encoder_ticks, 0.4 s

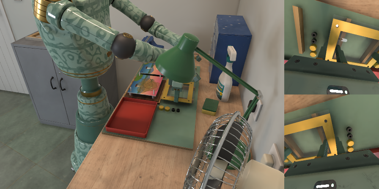R joints 70 9 -97 53 102 -82 71, 516 -81 927, -2 0 -100, 0 -100 0, 25. L joints 53 9 -62 58 79 -103 73, 515 93 930, 1 1 -100, 0 -100 -1, 28. Torso joints 486. Base. Camera 584 -968 1534, -22 80 -56, 97 26 -1
2843,2148,940,2656,3211,1114,2861,25,2654,2148,1344,2708,2946,881,2883,28,486,0,0,2048

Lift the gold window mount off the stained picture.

2842,2148,940,2657,3211,1114,2862,40,2655,2147,1345,2709,2948,877,2886,40,486,0,0,2048
